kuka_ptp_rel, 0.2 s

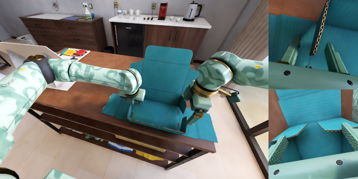R joints 114 36 -102 111 -114 96 -47, 483 -135 92, 2 1 -100, -100 -3 -2, 110. L joints 97 34 -96 116 92 -97 114, 509 112 31, 32 -1 -95, -1 -100 0, 50. Torso joints 220. Base. Head 16 46. Camera 195 23 455, 67 19 -72, 28 -96 0

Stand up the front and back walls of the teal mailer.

R: PTP_REL {A1 -0.15, A2 -0.17, A3 -0.01, A4 -0.16, A5 0.11, A6 0.03, A7 0.04}
R: GRIP(99.0)
L: PTP_REL {A1 0.08, A2 0.05, A3 0.02, A4 0.11, A5 0.10, A6 -0.06, A7 0.05}
